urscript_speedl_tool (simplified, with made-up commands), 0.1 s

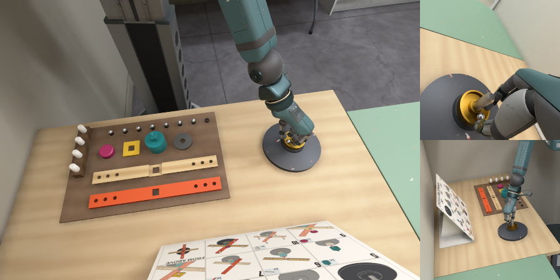R 202 548 327, 0 100 0, 76 0 -64, 11, tips 15 28 124, 16 63 125, 7 44 64. Base. Camera 605, -4 86 52, 100 5 0

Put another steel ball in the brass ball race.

speedl(in_tool([-0.004, -0.001, -0.009, 0.00, 0.00, 0.00]), a=5)
rq_move(230)
set_thumb([0.000, 0.000, 0.000])
set_index([-0.002, -0.012, 0.007])
set_middle([0.000, 0.005, 0.013])
set_base([0.000, 0.000, 0.00])
